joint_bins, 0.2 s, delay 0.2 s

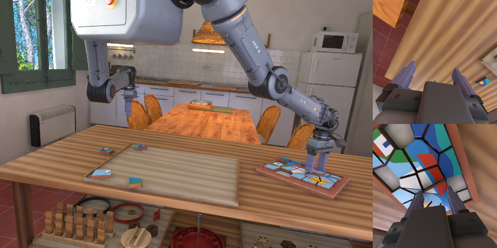R joints 39 12 14 35 -2 -76 -84, 596 -425 51, 0 1 -100, 93 -38 0, 60. L joints 5 4 35 97 3 -104 -72, 389 495 133, 0 0 -100, -57 -82 0, 94. Torso joints 596. Base. Camera -488 -644 423, 75 62 -23, 65 -76 7

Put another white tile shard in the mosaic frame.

130 129 126 123 129 131 128 203 128 128 128 128 128 128 128 255 128 128 128 128
